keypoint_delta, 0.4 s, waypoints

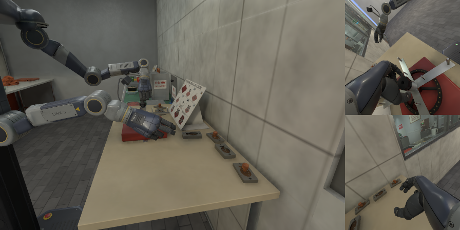R -25 244 573, 55 57 61, 74 0 -67, 51, tips 15 14 124, 24 79 125, 6 79 125, -10 41 66, -21 39 60. L -173 266 980, 1 100 -1, -13 1 99, 31, tips 15 -15 124, 15 -79 126, 7 -44 71, -10 -40 63, -22 -39 56. Base. Camera 443, 0 33 95, 100 0 0

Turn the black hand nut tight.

R499499500504501497497501503t500500500i500500500m500500500r500500500l500500500 L500500500465501480533501520t500500500i500500500m499500503r500500504l501500503 B500500500
